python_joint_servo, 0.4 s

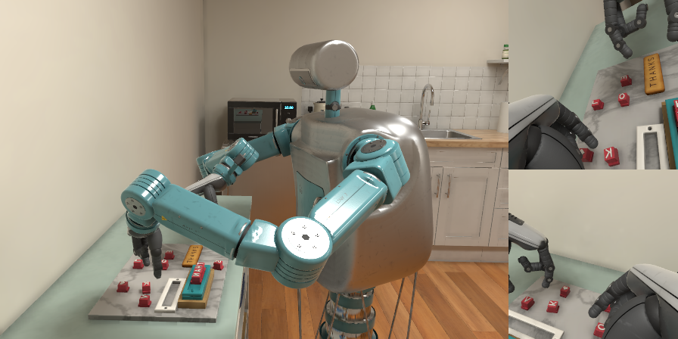R joints 77 17 -74 126 28 -97 120, 456 52 129, 16 55 -82, 96 -27 0, 29, tips 15 16 124, 15 77 125, 6 43 74. L joints 73 36 -47 80 90 -83 -32, 562 171 91, -12 -5 -99, -36 93 -1, 29, tips 15 -16 124, 15 -77 125, 7 -43 74. Torso joints 252. Base. Camera 548 998 490, -24 -94 -23, -97 24 1
right.servo_j([1.349, 0.296, -1.290, 2.206, 0.486, -1.700, 2.086])
right.gripper.move(0.029)
right.move_thumb(0.015, 0.016, 0.124)
right.move_index(0.015, 0.077, 0.125)
right.move_middle(0.006, 0.043, 0.074)
left.servo_j([1.273, 0.625, -0.826, 1.400, 1.564, -1.444, -0.560])
left.gripper.move(0.029)
left.move_thumb(0.015, -0.016, 0.124)
left.move_index(0.015, -0.077, 0.125)
left.move_middle(0.007, -0.043, 0.074)
torso.move(0.252)
base.move(0.000, 0.000, 0.000)

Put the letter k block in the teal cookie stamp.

right.move_middle(0.006, 0.044, 0.074)
left.servo_j([1.337, 0.492, -0.858, 1.173, 1.594, -1.540, -1.031])
left.gripper.move(0.028)
